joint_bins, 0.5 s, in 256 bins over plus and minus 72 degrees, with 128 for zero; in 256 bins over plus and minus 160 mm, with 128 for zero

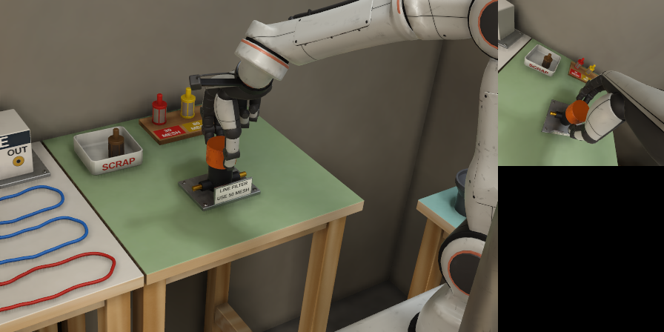R joints -19 2 119 -47 39 51, 595 121 97, -1 0 -100, 96 -26 -1, 65, tips 21 23 176, 34 109 178, 9 110 178, -14 57 94, -30 56 85. Torso joints 454. Camera -465 824 873, 68 -49 -54, -54 -84 8

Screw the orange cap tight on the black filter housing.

127 129 127 124 132 135 91 128 135 128 128 121 128 128 120 128 128 128 128 128 128 128 128
